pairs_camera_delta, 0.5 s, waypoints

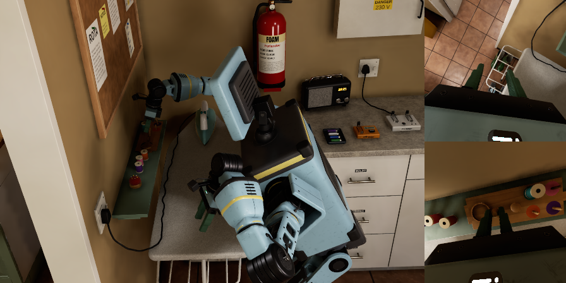R -299 -60 2084, -28 82 51, 0 -53 85, 17. L -33 243 1387, -36 84 40, -25 -50 83, 50. Base. Camera 2095, -6 -85 -52

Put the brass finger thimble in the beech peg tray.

R: position x=+2 y=+21 z=+23 rotation rx=+0.4 ry=-0.3 rz=+0.2 grip=-17 | L: position x=+0 y=+0 z=+0 rotation rx=+0.1 ry=+0.0 rz=+0.0 | base forward=+0 left=+0 turn_left=+0.0
